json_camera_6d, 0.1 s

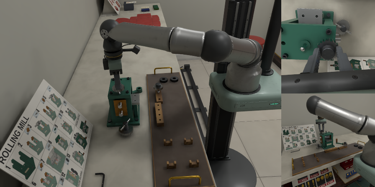R -93 -39 967, 6 83 56, 13 55 -83, 33. Base. Camera 718, -7 -83 -56
{"arm": {"position": [-0.093, -0.039, 0.967], "rotation": [0.989, -0.127, 0.077, 0.134, 0.545, -0.827], "gripper": 0.033}, "base": [0.000, 0.000, 0.000]}

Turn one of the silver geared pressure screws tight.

{"arm": {"position": [-0.092, -0.038, 0.968], "rotation": [0.942, -0.234, 0.240, 0.329, 0.508, -0.796], "gripper": 0.042}, "base": [0.000, 0.000, 0.000]}
